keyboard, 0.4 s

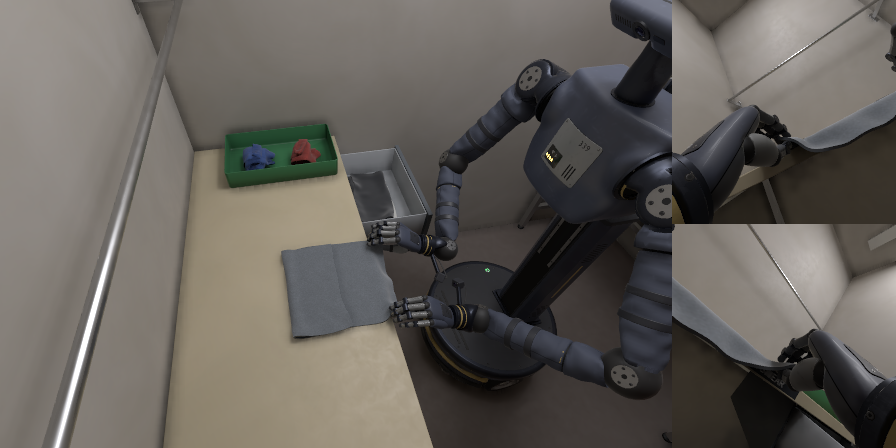R 114 832 621, -93 36 8, -37 -93 -8, 4, tips 17 49 121, 21 69 126, 4 67 126, -12 65 122, -29 83 110. L 158 828 406, -94 35 -4, 34 94 7, 2, tips 17 -49 122, 21 -67 126, 4 -66 125, -12 -65 122, -28 -68 109. Base. Camera 1636, 0 76 65, 100 0 0

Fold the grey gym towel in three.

R> d1 r8 q2 l2 x4 thumb 0 6 0 index 0 -8 0 middle 0 -8 0 ring 0 -7 0 little 0 -5 0 L> d1 r6 w1 l2 x2 thumb 0 -5 -1 index 0 6 0 middle 0 6 0 ring 0 6 0 little 1 7 0
